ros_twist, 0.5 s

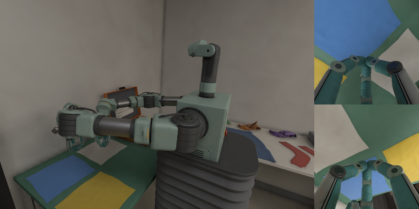R 564 105 135, 2 11 -99, -53 84 8, 0, tips 0 -7 146, 7 4 147, -6 5 147. L 667 217 134, 17 -4 -99, 94 -29 17, 0, tips 0 6 147, 7 -5 147, -7 -5 146. Base. Camera -75 623 622, 46 -84 -28, -87 -49 4

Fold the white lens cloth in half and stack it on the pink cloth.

right_twist: {linear: {x: 0.063, y: -0.135, z: 0.008}, angular: {x: -0.07, y: -0.01, z: 0.67}}
right_gripper: {position: 0.000}
right_thumb: {thumb_x: 0.000, thumb_y: 0.000, thumb_z: 0.000}
right_index: {index_x: 0.000, index_y: 0.000, index_z: 0.000}
right_middle: {middle_x: 0.000, middle_y: 0.000, middle_z: 0.000}
left_twist: {linear: {x: 0.011, y: -0.074, z: 0.009}, angular: {x: 0.06, y: 0.11, z: 0.19}}
left_gripper: {position: 0.000}
left_thumb: {thumb_x: 0.000, thumb_y: 0.000, thumb_z: 0.000}
left_index: {index_x: 0.000, index_y: 0.000, index_z: 0.000}
left_middle: {middle_x: 0.000, middle_y: 0.000, middle_z: 0.000}
cmd_vel: {linear: {x: 0.000, y: 0.000}, angular: {z: 0.000}}
